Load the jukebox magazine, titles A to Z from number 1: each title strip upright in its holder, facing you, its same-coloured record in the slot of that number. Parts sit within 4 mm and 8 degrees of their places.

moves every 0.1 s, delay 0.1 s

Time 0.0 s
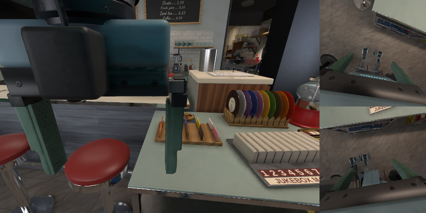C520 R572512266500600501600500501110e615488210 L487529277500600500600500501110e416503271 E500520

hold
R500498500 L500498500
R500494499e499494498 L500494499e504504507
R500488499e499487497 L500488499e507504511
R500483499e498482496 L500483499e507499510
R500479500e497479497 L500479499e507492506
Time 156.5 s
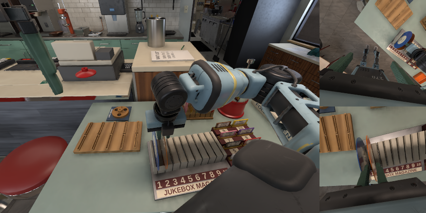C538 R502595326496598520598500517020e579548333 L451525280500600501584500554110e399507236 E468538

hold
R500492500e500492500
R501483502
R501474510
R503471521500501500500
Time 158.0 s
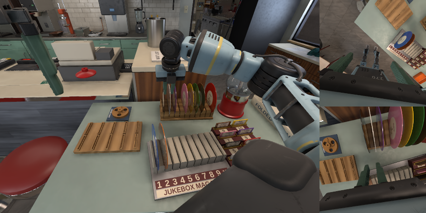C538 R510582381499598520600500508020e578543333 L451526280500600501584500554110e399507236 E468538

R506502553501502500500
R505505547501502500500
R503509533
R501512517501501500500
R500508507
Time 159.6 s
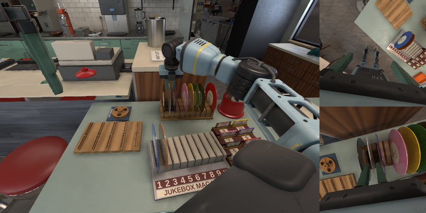C538 R513593404499598521600500504020e564547336 L451525280500600501584500554110e399507236 E468538

hold
R500500500
R500500500500500500480
hold
hold
hold
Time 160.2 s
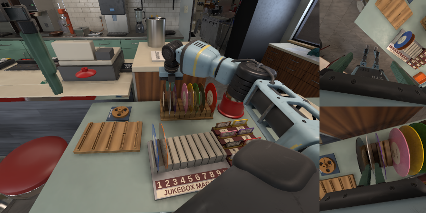C538 R513595404499598521600500504006e565548336 L451525280500600501584500554110e399507236 E468538

hold
hold
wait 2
R500493500
R500485500
R500473500
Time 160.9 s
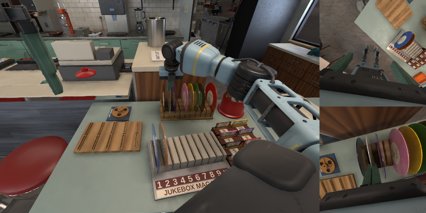C538 R513593404499598521600500504001e564547336 L451525280500600501584500554110e399507236 E468538

R500464498
R500457493
R500458486e508479496
R501461475
R501467464
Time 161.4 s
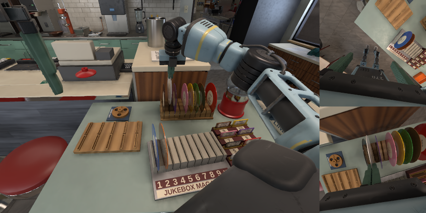C538 R513575401499598521600500504001e565539335 L451525280500600501584500554110e399507236 E468538

R500478455500499500500
R500488451500498500500
R499498449499497500500
R498504448499497500500
R497509448499497500500e519503495
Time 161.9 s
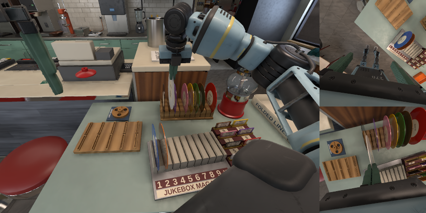C538 R513565375498598521600500507001e578536333 L451525280500600501584500554110e399507236 E468538

R497511448499497500500
R497512448499497500500
R497512449499497500500
R497513449499497500500
R497515450499497500500
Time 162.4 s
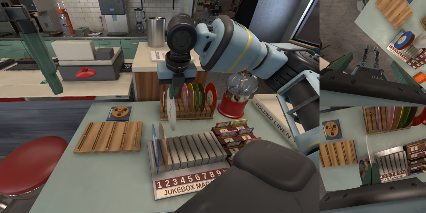C538 R511570347497598521599500513001e586538330 L451525280500600501584500554110e399507236 E468538

R497516454499497500500e500501500
R497517461499497500500
R498517474
R499515487
R500508495
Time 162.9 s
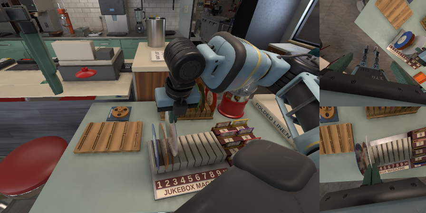C538 R510578329497598521598500517001e586540331 L451525280500600501584500554110e399507236 E468538

hold
R500500500
hold
hold
R500504500
R500508500
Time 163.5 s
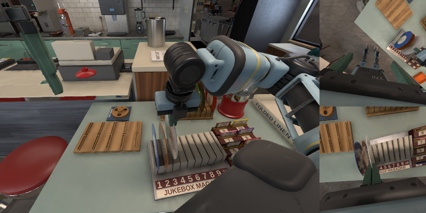C538 R510580327496598520599500517001e586541331 L451525280500600501584500554110e399507236 E468538

R500511501
R500512500
R500515500
R500518500
R500520500
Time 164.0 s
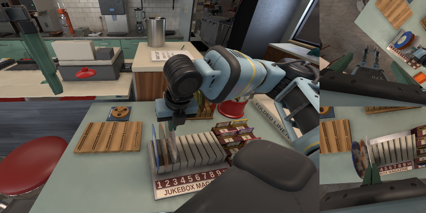C538 R510587327497598520599500517001e587544331 L451525280500600501584500554110e399507236 E468538

R500519499
R500515499
R500509500
hold
R500501500
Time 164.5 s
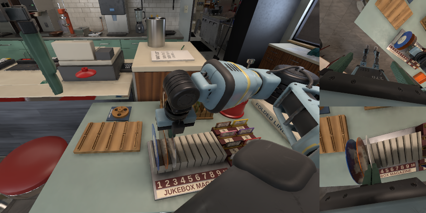C538 R510595327497598520599500517001e587548331 L451525280500600501584500554110e399507236 E468538

hold
hold
R500501500500500500519
hold
hold
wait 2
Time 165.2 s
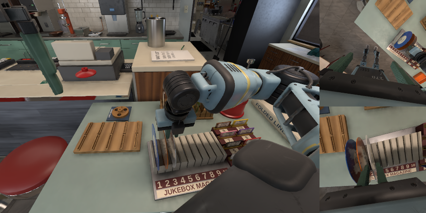C538 R510595327497598520599500517020e587548331 L451525280500600501584500554110e399507236 E468538

hold
R500493500
R500484502
R503474508e504486498
R509471517
R516480531500501500500
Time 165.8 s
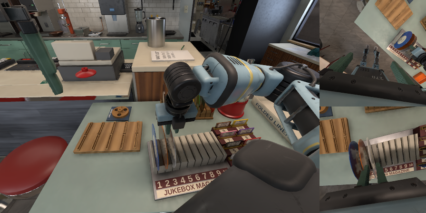C538 R510589329496598520599500517020e588545330 L451525280500600501584500554110e399507236 E468538

R522492543500502500500
R525498549500503500500
R526498549500503500500
R525498549501503500500
R524498548501502500500
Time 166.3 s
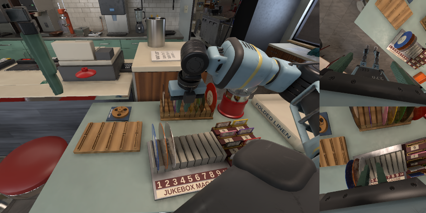C538 R522583351497598520599500514020e598545326 L451526280500600501584500554110e399507236 E468538

R525498549501502500500e505498497
R525498549500503500500e500497500
R525498549e498498501
R524498549501502500500
R524497549501503499500
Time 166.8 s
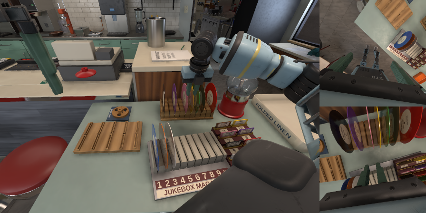C538 R536582377498598520600501509020e600544325 L451525280500600501584500554110e399507236 E468538

R524499548501503499500
R522502546501502500500
R520506541501502500500
R513510528
R506511514
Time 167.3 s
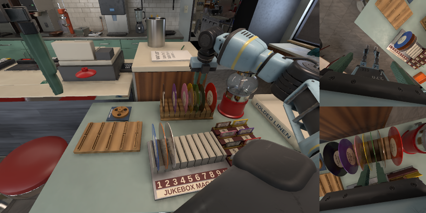C538 R549583402499598520600500505020e592544329 L451525280500600501584500554110e399507236 E468538

R501508505
hold
R499500500
hold
hold
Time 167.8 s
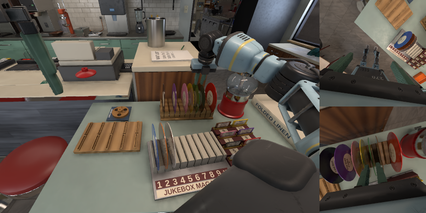C538 R550586406499598521600500504020e590546330 L451525280500600501584500554110e399507236 E468538

R500504500
R500509500
R500515500
R500518500500501500500
R500517500e502502499
R500512500
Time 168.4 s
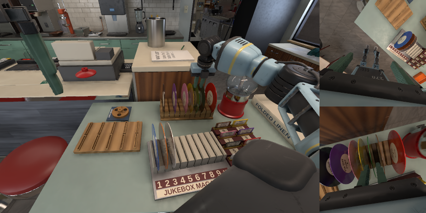C538 R550592406499598521600500504020e591548329 L451525280500600501584500554110e399507236 E468538

R500506500
hold
hold
R499500500500500500480
hold
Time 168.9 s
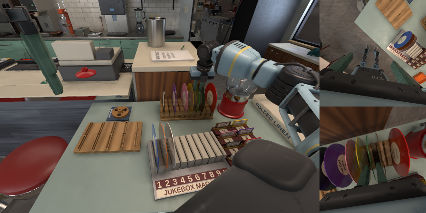C538 R550595406499598521600500504020e591548329 L451526280500600501584500554110e399507236 E468538

hold
hold
hold
hold
R500492500
R500483500
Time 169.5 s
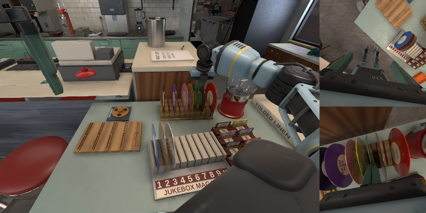C538 R550595406500598521600500503001e591548329 L451526280500600501584500554110e399507236 E468538

R500471500
R500463496
R501463483
R501471468
R502484456
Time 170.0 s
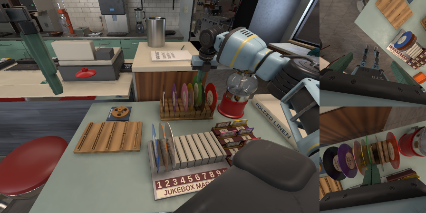C538 R550580403499598521600500504001e592543328 L451526280500600501584500554110e399507236 E468538

R503494449
R502499445
R500499445
R497499445499499500500
R492500446499498500500
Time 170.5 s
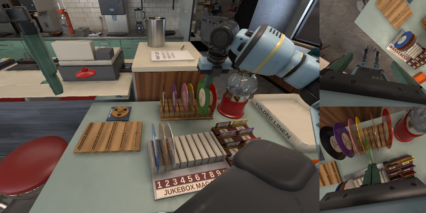C538 R551575376499598522600500503001e609544318 L451526280500600501584500554110e399507236 E468538

R484501448499498500500e511497491
R477501450499498500500
R469500454499497500500
R463501458499495501500
R460502462499495501500
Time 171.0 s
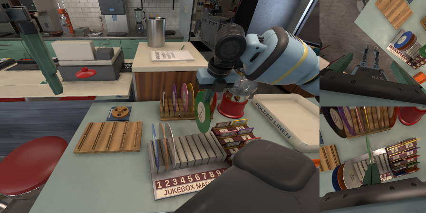C538 R541575349499598522600499508001e612543316 L451525280500600501584500554110e399507236 E468538

R459503465499495500500
R460506468499495500500e467493521
R465509473499496500500e469495518
R476511481e478498512
R488512490
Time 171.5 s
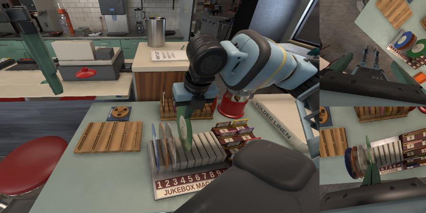C538 R520577331497598521599500516001e597541326 L451525280500600501584500554110e399507236 E468538

R496507496500499501500
R499503499
hold
hold
hold
hold
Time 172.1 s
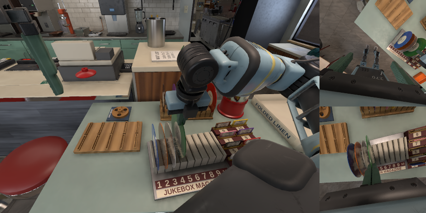C538 R517581329496598521598500517001e594542327 L451526280500600501584500554110e399507236 E468538

R501504500
R501508501
R501510501
R500512500
R500516499
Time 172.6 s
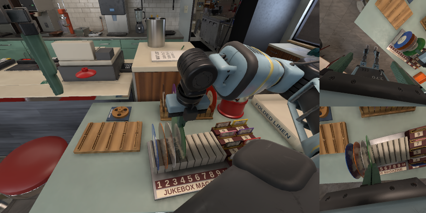C538 R517584329496598521598500517001e595543327 L451526280500600501584500554110e399507236 E468538

R500519500
R500519500
R500518500
R500514500
R500509500
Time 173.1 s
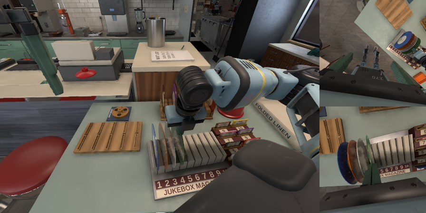C538 R517594329496598521598500517001e595547327 L451526280500600501584500554110e399507236 E468538

hold
hold
R500501500
hold
R500501500500500500519
hold
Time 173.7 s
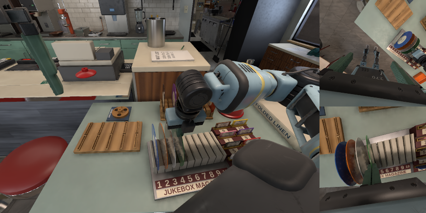C538 R517595329496598521598500517002e596548327 L451526280500600501584500554110e399507236 E468538

hold
hold
hold
hold
R500493500
R499484502
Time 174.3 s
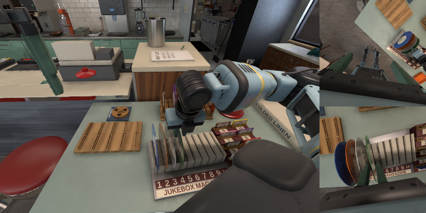C538 R517596329496598521598500517020e596548327 L451526280500600501584500554110e399507236 E468538

R498474509
R497471519500501500500
R494479535500502500500e493490503
R492492548499502500500e491495504
R491498554500503499500e488498506
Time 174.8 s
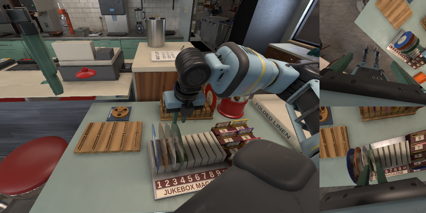C538 R516585335496598521599500517020e594544328 L451526280500600501584500554110e399507236 E468538

R491498555501503500500
R491499554501503500500
R491498555501503500500
R491498555500503500500
R491498555
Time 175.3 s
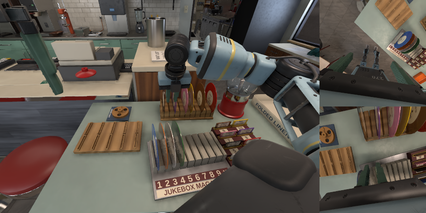C538 R512583363498598520599500511020e584543332 L451525280500600501584500554110e399507236 E468538

R490499555501502500500
R490500554501503500500e464495506
R491503551501503500500
R492505546502502500500
R495510532501502500500
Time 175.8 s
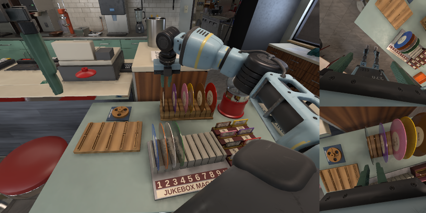C538 R506582395499598520600500506020e565541335 L451525280500600501584500554110e399507236 E468538

R497512517501501500500
R499509506
hold
hold
hold
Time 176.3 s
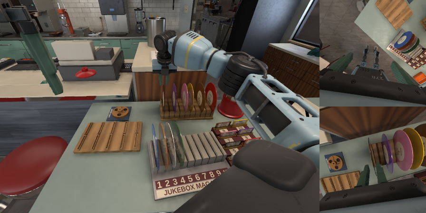C538 R505586404499598521600500504020e556543336 L451525280500600501584500554110e399507236 E468538

hold
R501505500
R501510500
R501515500
R500518500
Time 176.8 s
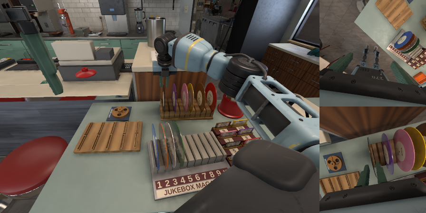C538 R505588404499598521600500504020e557544336 L451525280500600501584500554110e399507236 E468538

R500516500500501500500
R500511500
R500506500
hold
hold
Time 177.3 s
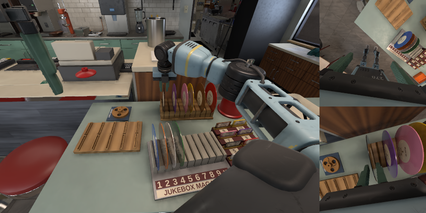C538 R505595404499598521600500503020e558548336 L451525280500600501584500554110e399507236 E468538

R500500500500500500480
hold
hold
hold
hold
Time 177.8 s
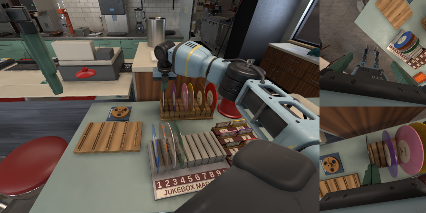C538 R505595404499598521600500503001e558548336 L451525280500600501584500554110e399507236 E468538

hold
R500492500
R500482500
R500466500
R499455497500499500500e497476498
R493451487500498500500
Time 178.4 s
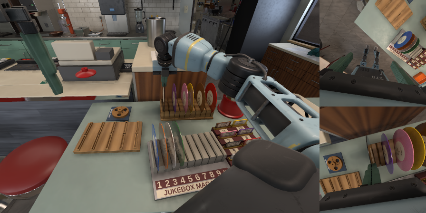C538 R505584404499598521600500503001e557544336 L451525280500600501584500554110e399507236 E468538

R487456475500496500500
R483464466500495500500
R481469461500495500500
R480472459500494500500
R481474462499494500500e501487497
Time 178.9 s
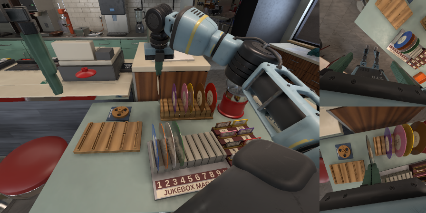C538 R497564388497598521599500512001e559534335 L451525280500600501584500554110e399507236 E468538

R486481472499496500500e497487498
R491488482
R496494492500499500500
hold
R500500500
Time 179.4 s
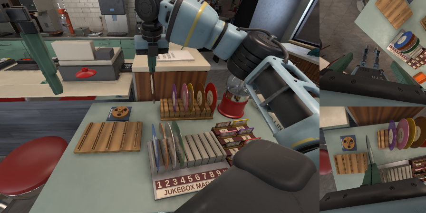C538 R492556377497598521599500517001e559529334 L451525280500600501584500554110e399507236 E468538

hold
hold
B498496500
B494488500
B489479500
B486473500
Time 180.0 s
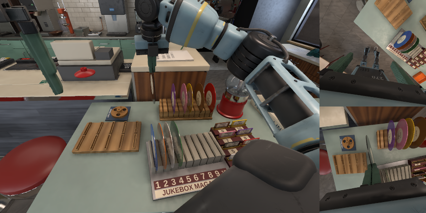C538 R492556377497598521599500517001e559529334 L451526280500600501584499554110e399507236 E468538

B485470501
B485470501
B486473501
B488478500
B492485500
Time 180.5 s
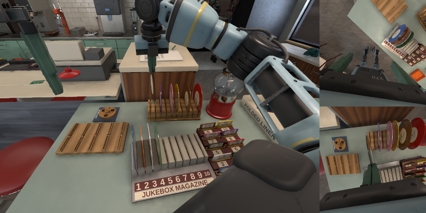C538 R492556377496598521599500517001e557529334 L451525280500600501584500554110e398507236 E468538

hold
hold
hold
hold
hold
